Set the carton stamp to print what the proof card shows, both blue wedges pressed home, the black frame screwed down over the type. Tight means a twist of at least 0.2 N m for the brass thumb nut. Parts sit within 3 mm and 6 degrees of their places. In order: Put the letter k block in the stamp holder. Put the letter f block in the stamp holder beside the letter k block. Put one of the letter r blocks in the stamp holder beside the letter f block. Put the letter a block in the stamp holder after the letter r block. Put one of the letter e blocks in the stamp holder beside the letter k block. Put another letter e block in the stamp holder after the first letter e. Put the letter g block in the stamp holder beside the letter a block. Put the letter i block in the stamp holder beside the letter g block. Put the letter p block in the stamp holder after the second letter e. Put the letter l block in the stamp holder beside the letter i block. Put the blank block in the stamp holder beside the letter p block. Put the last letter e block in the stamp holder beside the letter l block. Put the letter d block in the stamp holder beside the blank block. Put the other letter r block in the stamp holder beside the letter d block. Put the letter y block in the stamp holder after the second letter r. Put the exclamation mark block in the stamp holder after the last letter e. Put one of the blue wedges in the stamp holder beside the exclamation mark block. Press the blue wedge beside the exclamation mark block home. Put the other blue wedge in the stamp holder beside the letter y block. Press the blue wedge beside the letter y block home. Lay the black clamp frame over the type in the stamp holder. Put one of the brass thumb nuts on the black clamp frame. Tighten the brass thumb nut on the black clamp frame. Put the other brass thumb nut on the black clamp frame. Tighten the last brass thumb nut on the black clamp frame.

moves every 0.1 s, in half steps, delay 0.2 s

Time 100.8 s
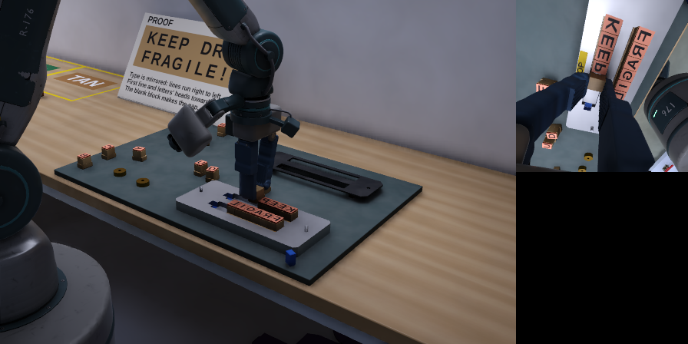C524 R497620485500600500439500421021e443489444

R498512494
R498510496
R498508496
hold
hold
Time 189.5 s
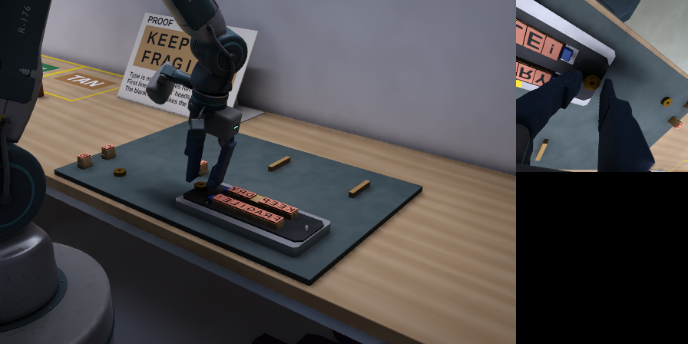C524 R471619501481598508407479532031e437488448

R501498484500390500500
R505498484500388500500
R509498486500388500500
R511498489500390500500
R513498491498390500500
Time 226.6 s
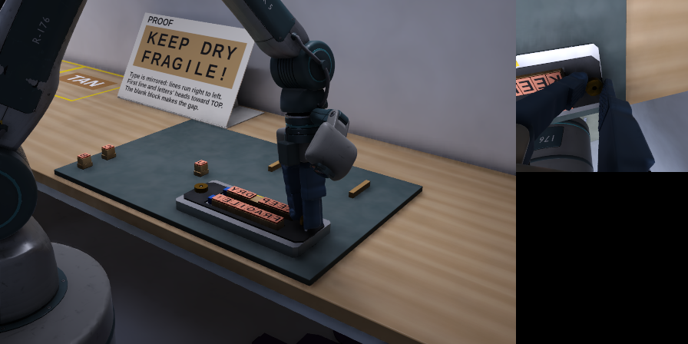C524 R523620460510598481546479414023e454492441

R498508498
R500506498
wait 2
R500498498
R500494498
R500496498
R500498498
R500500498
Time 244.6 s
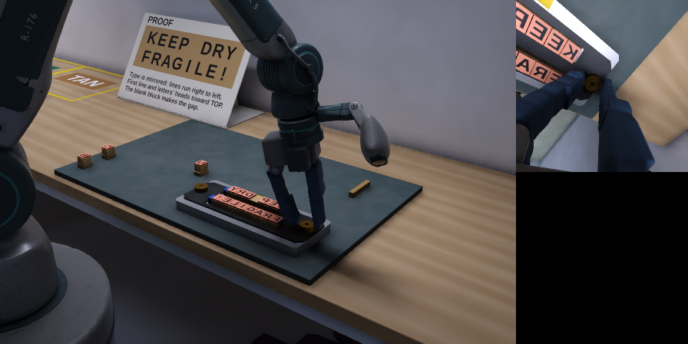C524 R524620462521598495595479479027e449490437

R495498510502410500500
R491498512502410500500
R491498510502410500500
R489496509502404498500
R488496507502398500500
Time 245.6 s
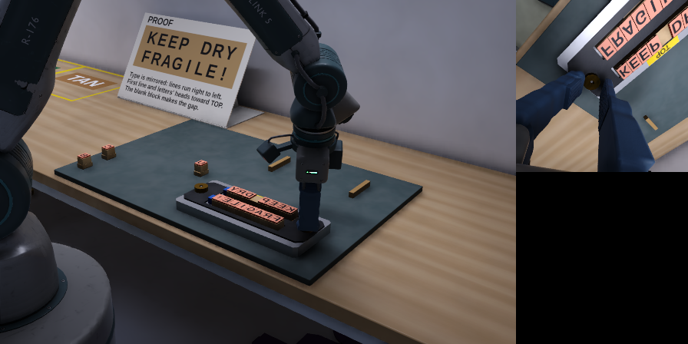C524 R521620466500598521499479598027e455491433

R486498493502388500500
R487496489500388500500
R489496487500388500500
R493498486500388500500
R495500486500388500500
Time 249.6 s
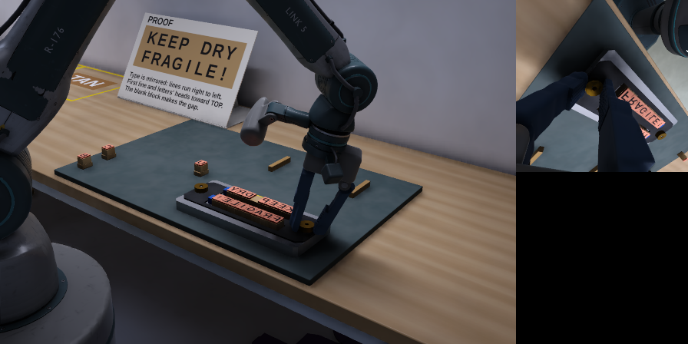C524 R518623464479598506407478528023e464497437

R512498509498612498500
R512498507498612498500
R512498503498610498500
R512498499498610498500
R512498497498608498500
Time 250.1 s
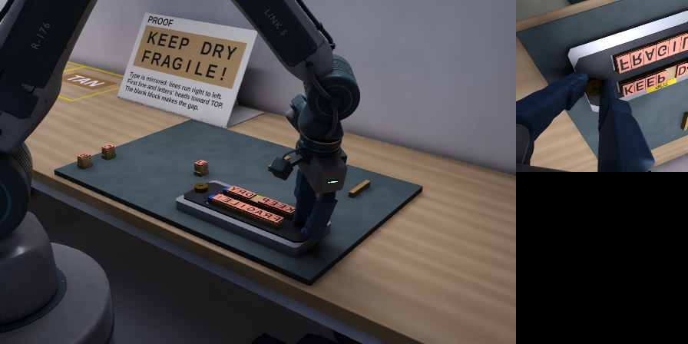C524 R520623466494598521477479595023e459494434

R510498495498602498500
R508498492498596500500
R506498492498590500500
R505498490498586498500
R503498490500584498500
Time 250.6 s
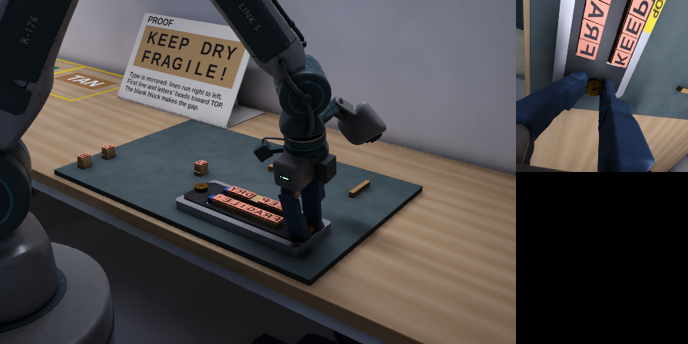C524 R523623465514598516566479572023e453491434

R501498490500586500500
R499498488500588500500
R499498488498590500500
R497498488498590500500
R497498488500582500500
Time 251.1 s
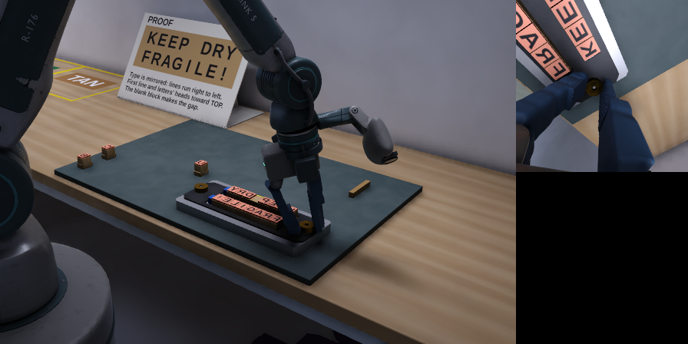C524 R524623463521598501598479503023e451490437

R497498490500564500500
R498498494500534500500
hold
hold
R500498496500500500510
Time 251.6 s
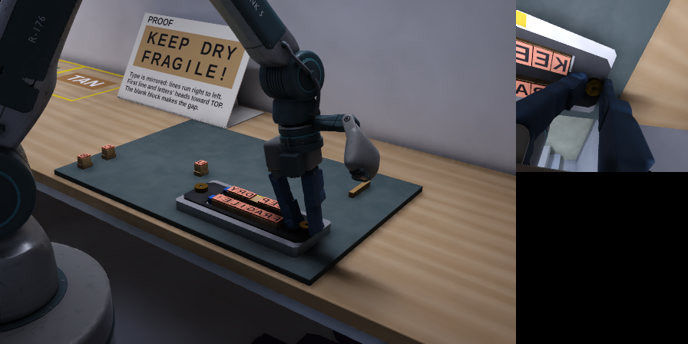C524 R524623461518598488581479445023e453492440

R500498496500500500504
hold
R498494500
R496488502498498500500
R498480502498480500500
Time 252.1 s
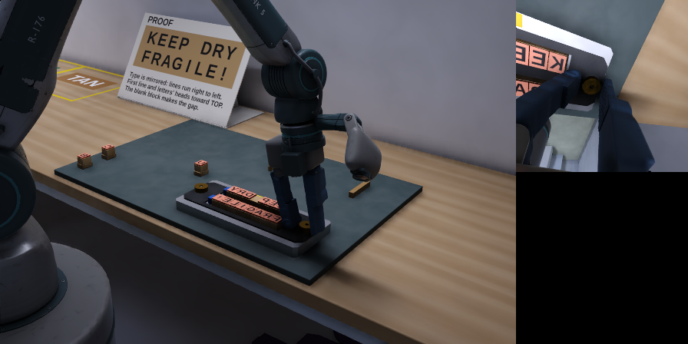C524 R524623460517598488580479444028e452491439

R500482504500452500500
R502490508502428500500
R501494510502414500500
R499496510502410498500
R497498512502410498500
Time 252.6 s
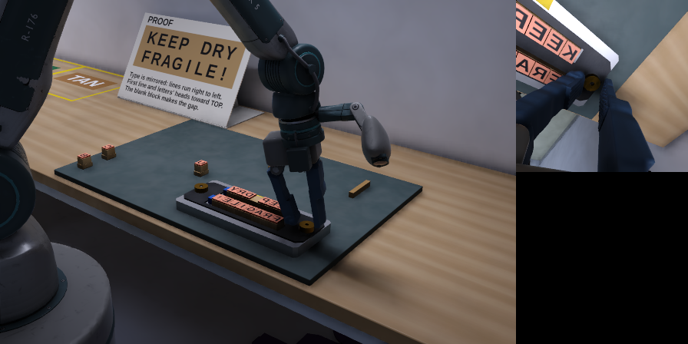C524 R525620462520598495596479480027e450490438

R495498512502410500500
R493498512502410500500
R491496510502410500500
R490496507502406500500
R490498507502400500500
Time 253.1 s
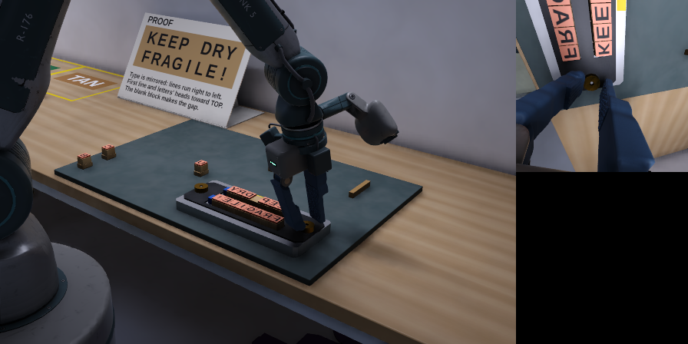C524 R524620465517598512579479557027e450489434

R488498507502394500500
R486496505502390500500
R484496503502390500500
R482498499502388500500
R482498495502388500500
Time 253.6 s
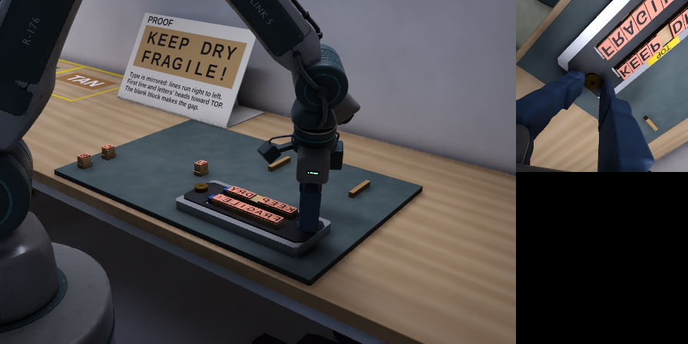C524 R521620466500598521499479598027e454491433

R484498493502388500500
R488498491500388500500
R489498489500388502500
R491498487500388502500
R493498486500388500500
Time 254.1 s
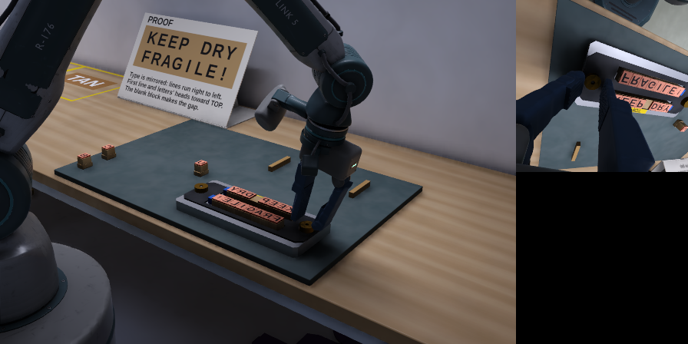C524 R518620465482598511415479548027e460495435

R497496486500390500500
R501496484500390500500
R503498486500388500500
R505498488500388500500
R507498490500390500500
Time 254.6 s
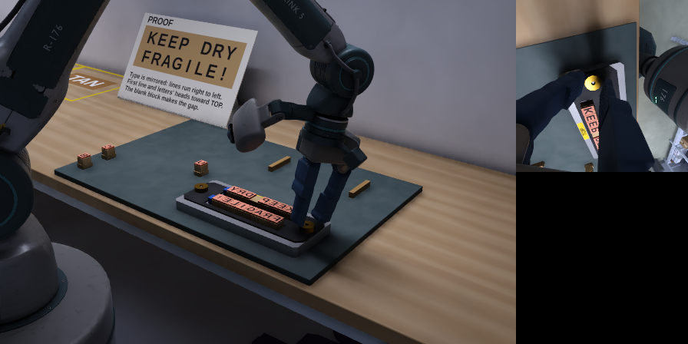C524 R518620461481598490415479451027e462496440

R511498491500390498500
R510498495500394498500
R508502496500410498500
R506504498500434498500
R502502500500466498500
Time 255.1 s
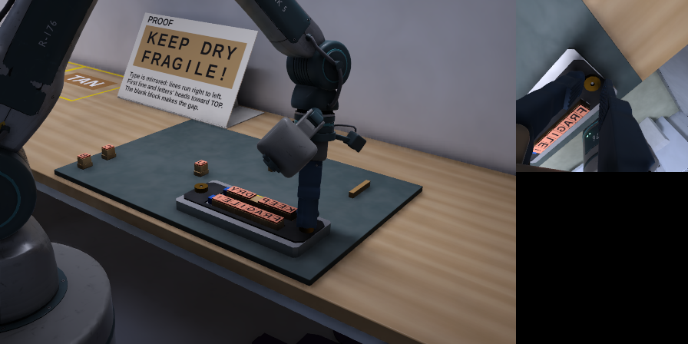C524 R521620459499598479496479402027e457494442

hold
hold
R498504500
R498512500
R496512502
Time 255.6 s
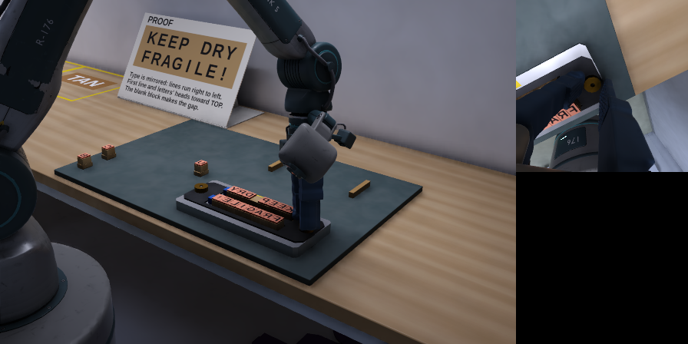C524 R522621459504598479518479404027e456493442

R496506502500500500473
hold
hold
R498500500
R498500500500506500500
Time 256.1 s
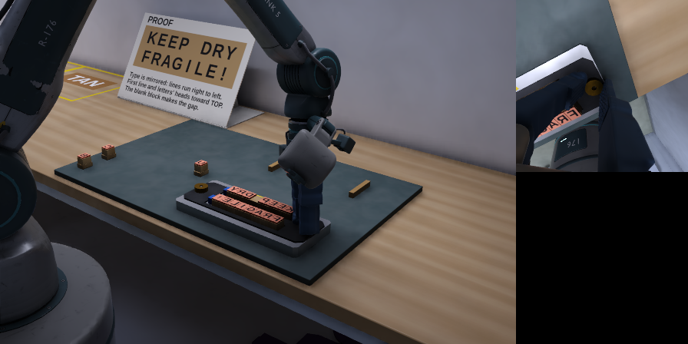C524 R521623459504598479518479404024e457494442

R494500500500528500500
R492498502500556500500
R488498503500584500500
R486498505500602500500
R486498507500612500500
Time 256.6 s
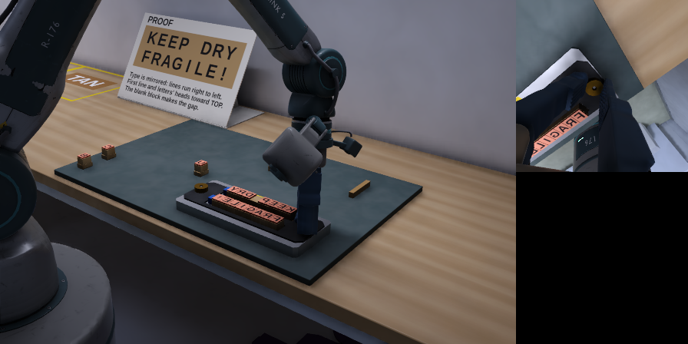C524 R520623460498598479490479403023e458495443

R487498509498614500500
R489498511498612500500
R493498514500612500500
R495498516500614500500
R499498516500614500500
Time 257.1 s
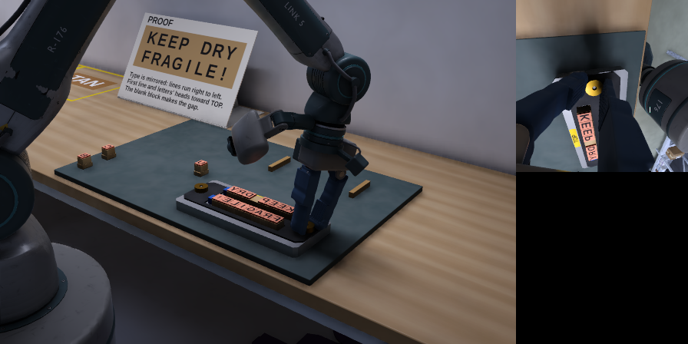C524 R518623461481598490412479458023e463498441

R501498516500612500500
R503498516500612500500
R507498514500612500500
R509498513500612500500
R511498511500612498500
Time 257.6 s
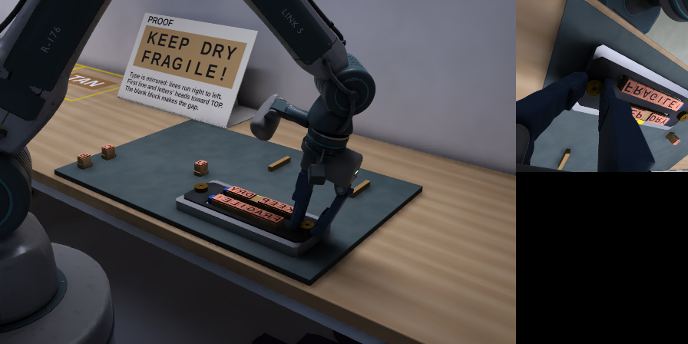C524 R518623465482598512419478555023e463497437

R512500507500614498500
R514500505498614498500
R514500501498612500500
R512500499498608500500
R510500497498604498500
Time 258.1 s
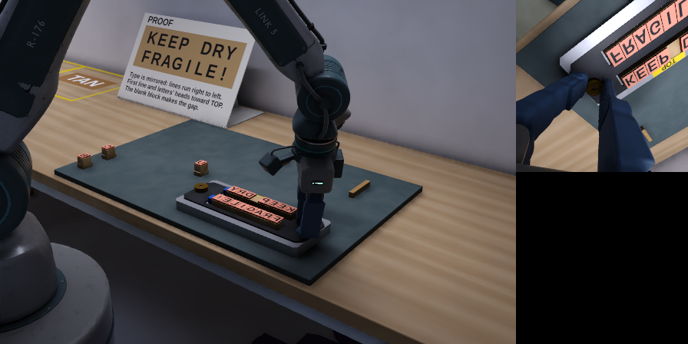C524 R521623466501598521507479597023e457493433

R508500494498596498500
R506500492500590498500
R504500492500588500500
R503500490500586500500
R503500490498586500500
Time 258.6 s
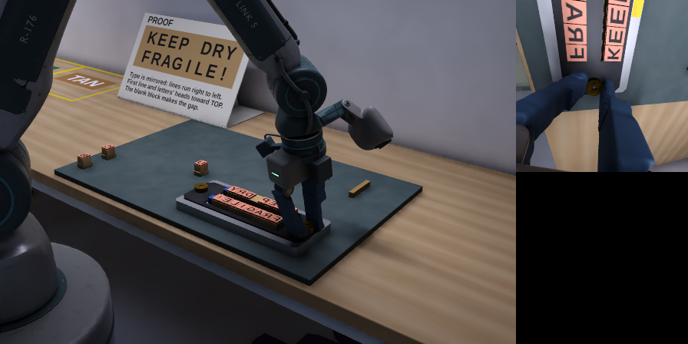C524 R524623465517598512581479555023e452490434

R501500490498588500500
R499500490498592500500
R497500490500590500500
R497500490500582500500
R496500492498564500500
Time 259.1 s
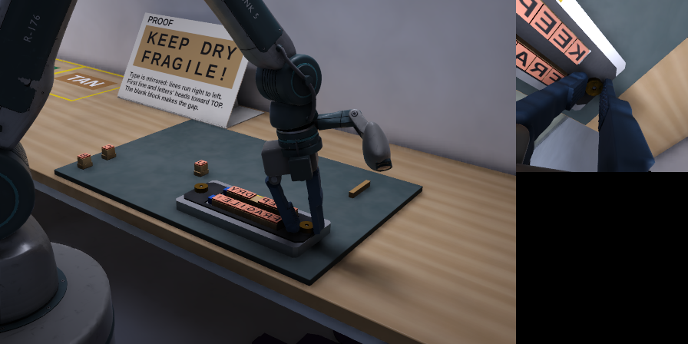C524 R524623462521598495595479478023e451491438

R498500494498536500500
hold
hold
R500500498500500498510
R500500498500500498504
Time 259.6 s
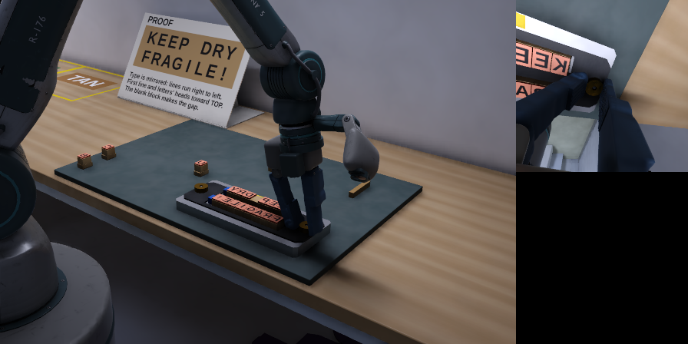C524 R524623461517598488580479444023e453492440

hold
R498494498
R498486500500498500504
R500480502500478500500
R502482504500452500500
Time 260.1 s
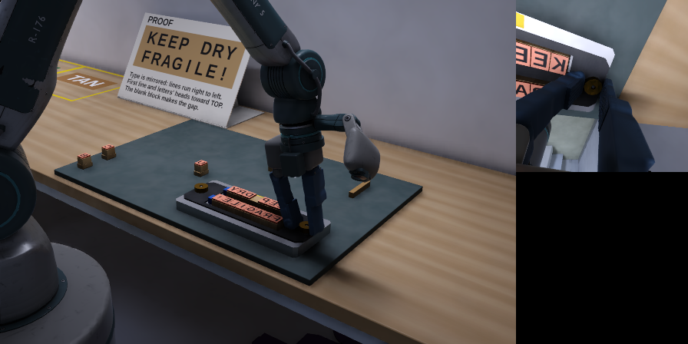C524 R524623461517598488580479444027e453492440

R502488506500430500500
R503494510500414498500
R501496512502408498500
R497498512502408500500
R495498512502408500500
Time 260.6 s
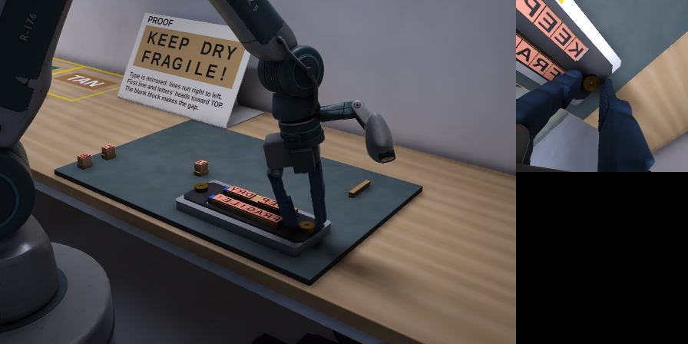C524 R525620463521598499598479496031e450490437

R493498512502408500500
R491498510502410500500
R489498509502408500500
R487496509502402500500
R488496507502396498500
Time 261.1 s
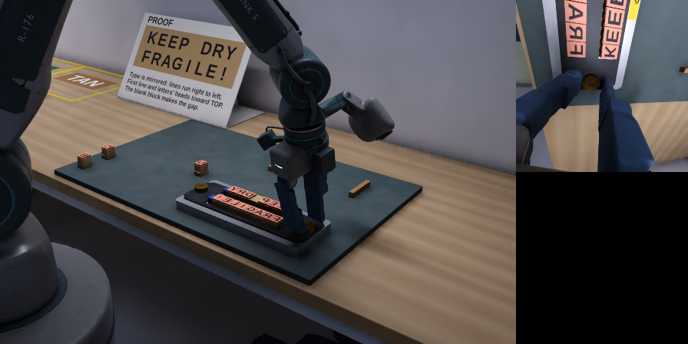C524 R524620465514598515568479570031e451490434

R484496505502392500500
R482498501502388500500
R482498499502386500500
R482498495502386502500
R484498493500388502500
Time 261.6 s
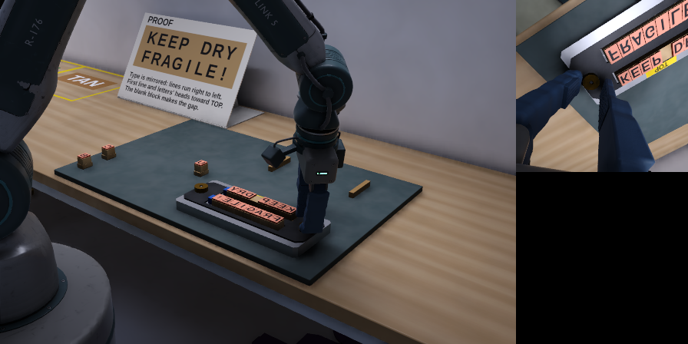C524 R520620467496598521478479595031e456492433

R487498489500388500500
R489496487502388500500
R491496485502388502500
R495498486500388500500
R497500486500386500500
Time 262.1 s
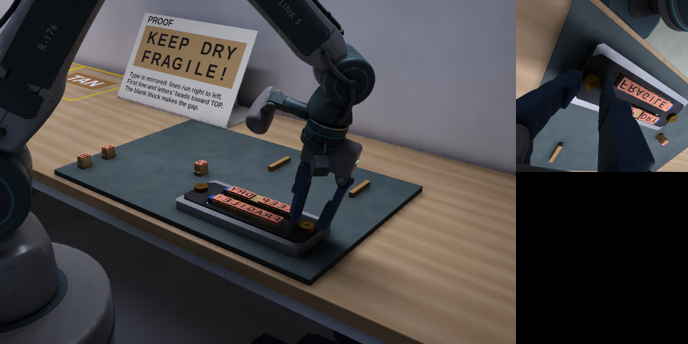C524 R518620464480598507407479529031e461495436

R501498484500386500500
R503498486498392500500
R503500488498410498500
R502504492500432500500
R502502496500462500500
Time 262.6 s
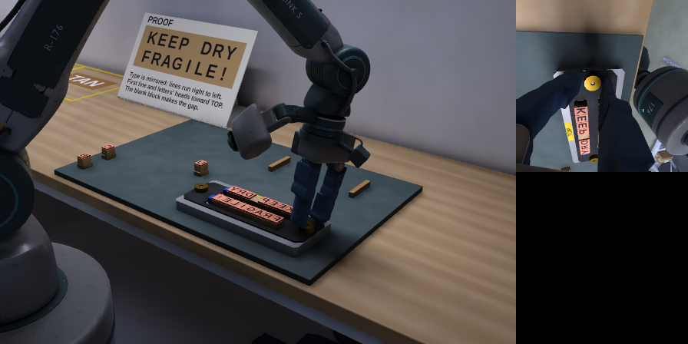C524 R518620461484598486427478435031e461496441

hold
hold
R496498500
R498506498
R498512498
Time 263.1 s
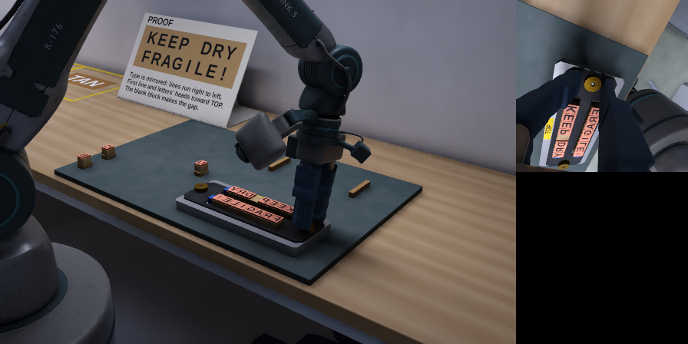C524 R519621460488598482445478419031e460496442

R498512500
R498506500500500500470
R496506500
hold
hold
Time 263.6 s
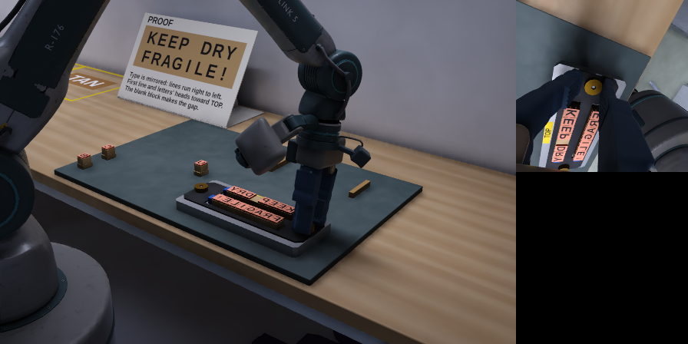C524 R519623460488598483445479419027e461497442

R496502500500504500500
R494502502500528500500
R492500506500556500500
R491500510500584500500
R493500512500604500500
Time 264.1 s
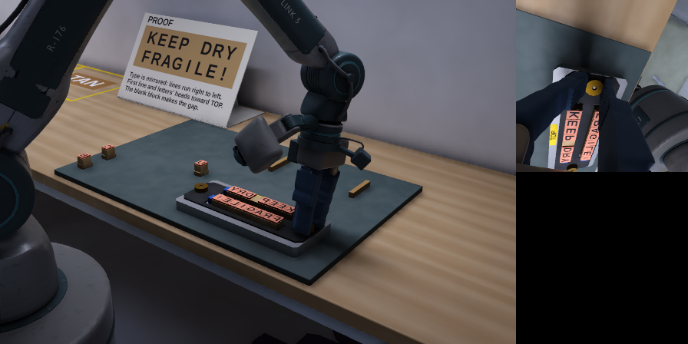C524 R519623460485598484434478428023e462497442

R495500514498612500500
R497500514498614500500
R501500514500614500500
R503500514500614500500
R507500514500614500500
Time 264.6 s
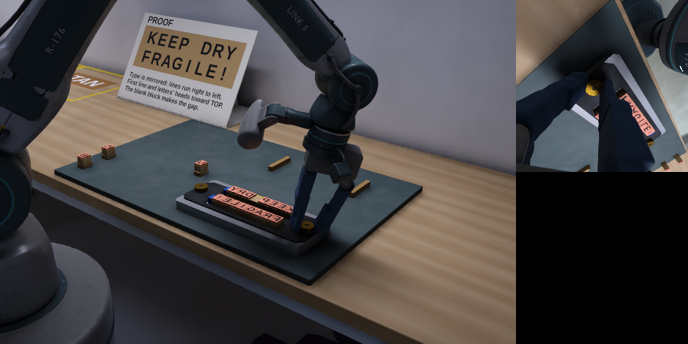C524 R518623463478598503403478513022e464498439

R509500513498614500500
R512500509498614498500
R512502507498614498500
R514502503498614498500
R514502499498614498500
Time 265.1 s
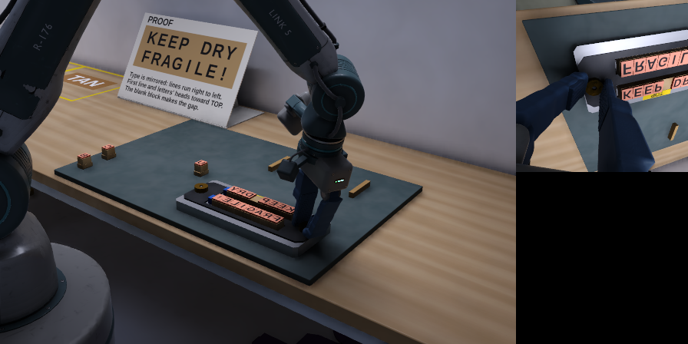C524 R520623466491598520463478590023e461495434

R512502495498612498500
R510502493498608500500
R506502492498594500500
R504502492498576500500
R502502494500546500500
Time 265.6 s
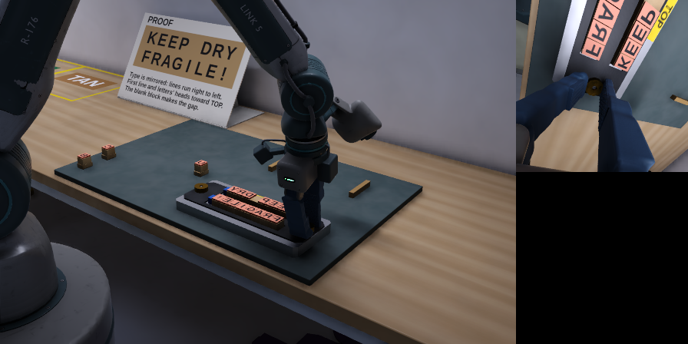C524 R523623465512598518557479579023e454491433

R500502496500520500500
hold
hold
R498502498500504500510
R498502498500504500508
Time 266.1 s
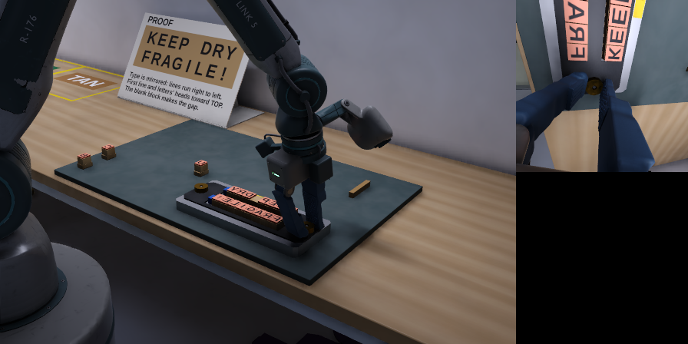C524 R524623465516598514575479563023e452490434

hold
hold
R494504498
R496500498
R496494498
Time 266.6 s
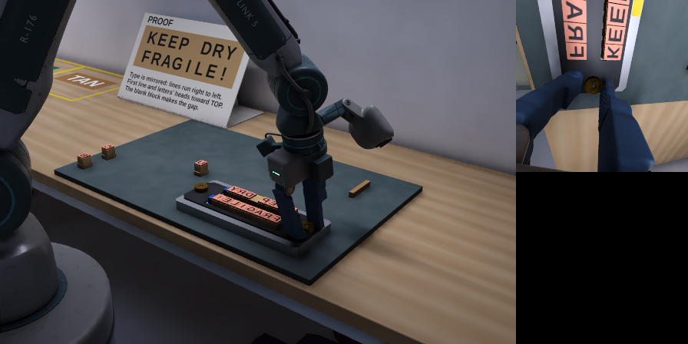C524 R524623465516598513576479562030e452490434

R496480500
R496460500502502498529
R490430495
R484406493500500500500
R480394493
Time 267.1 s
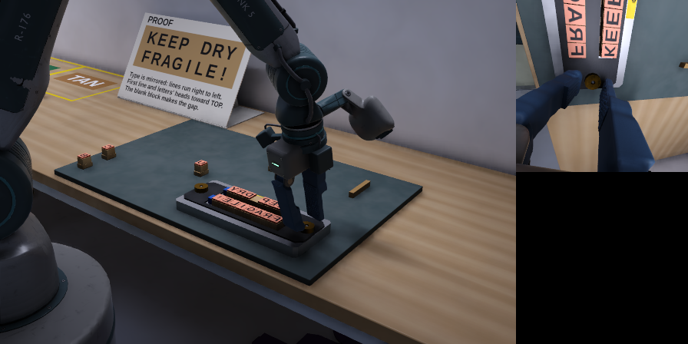C524 R523617464517598514576478561035e449489433

R480396493
R484418495
R488444495
R494472498
hold
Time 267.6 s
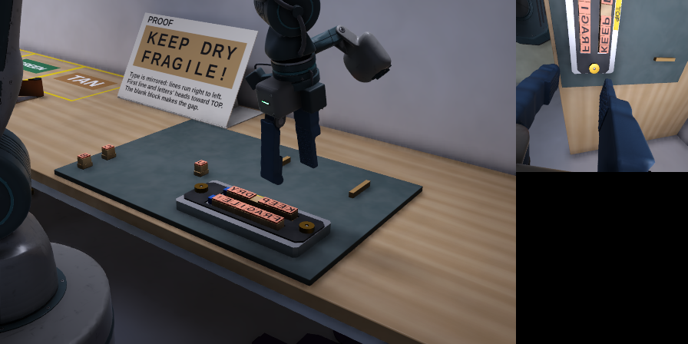C524 R519593463517598514576478561060e431483427

R498498500
hold
hold
hold
hold
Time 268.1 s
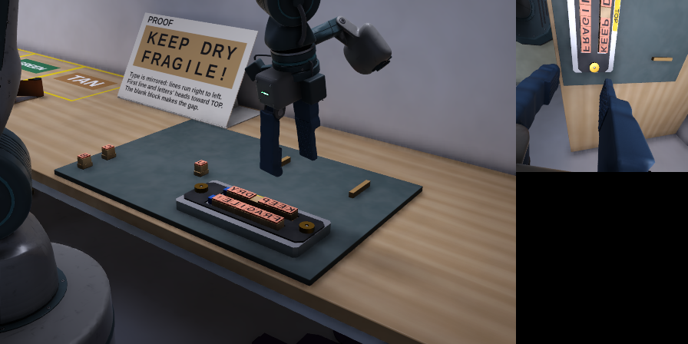C524 R519591463517598513576479561060e430482426

hold
hold
hold
hold
hold
